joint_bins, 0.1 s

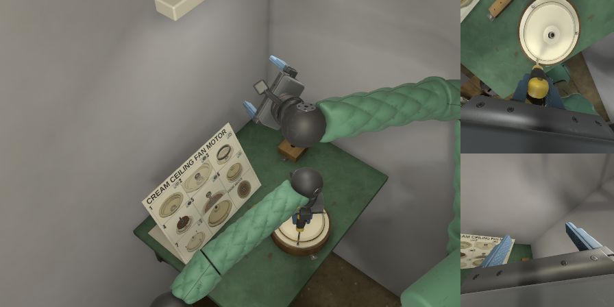R joints 157 14 -102 83 -99 95 -151, 660 41 1617, 89 -35 -31, -2 -69 72, 110. L joints 106 30 -76 122 -66 101 -126, 526 -5 1088, 0 0 -100, -66 -75 0, 31. Torso joints 500. Camera 117 604 2392, 46 -39 -80, -68 -73 -4

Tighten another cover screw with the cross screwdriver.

128 128 128 128 128 128 128 255 128 128 128 128 129 128 128 46 128
